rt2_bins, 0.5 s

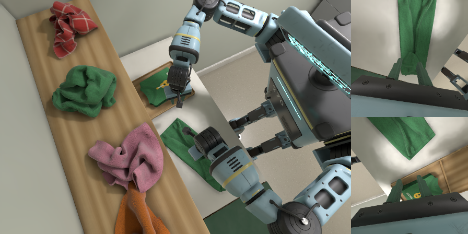R 504 -201 195, 0 1 -100, 100 1 0, 39. L 484 64 213, -1 -1 -100, -94 -34 1, 38. Base. Camera 630 177 1044, -10 -33 -94, -96 29 0

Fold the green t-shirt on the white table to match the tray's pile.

0 128 128 128 128 128 128 165 128 128 128 128 128 128 166 135 138 115
